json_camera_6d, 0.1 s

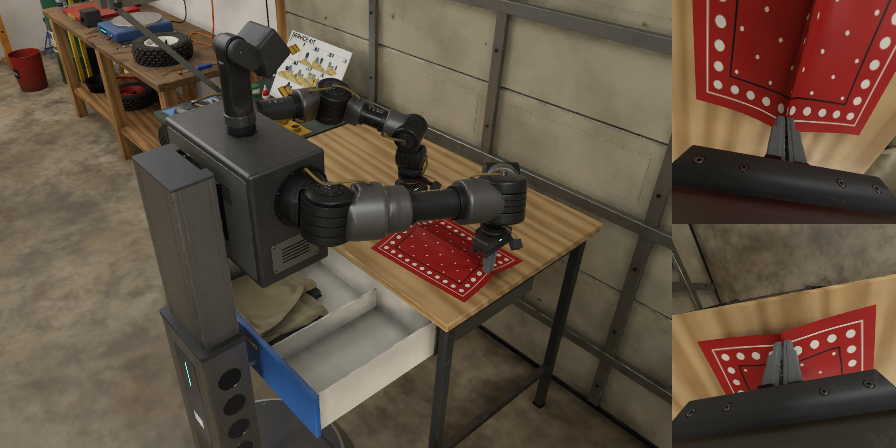R 414 119 1640, 4 82 57, -75 40 -53, 2. L 218 -23 1818, 3 82 57, -75 40 -53, 1. Base. Camera 1226, -3 -83 -56
{"right": {"position": [0.414, 0.119, 1.640], "rotation": [0.663, 0.409, -0.627, -0.748, 0.404, -0.527], "gripper": 0.002}, "left": {"position": [0.218, -0.023, 1.818], "rotation": [0.662, 0.411, -0.627, -0.749, 0.400, -0.528], "gripper": 0.001}, "base": [0.000, 0.000, 0.000]}

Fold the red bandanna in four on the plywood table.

{"right": {"position": [0.413, 0.097, 1.625], "rotation": [0.657, 0.417, -0.629, -0.752, 0.421, -0.507], "gripper": 0.000}, "left": {"position": [0.217, -0.039, 1.807], "rotation": [0.656, 0.411, -0.633, -0.753, 0.419, -0.507], "gripper": 0.000}, "base": [0.000, 0.000, 0.000]}
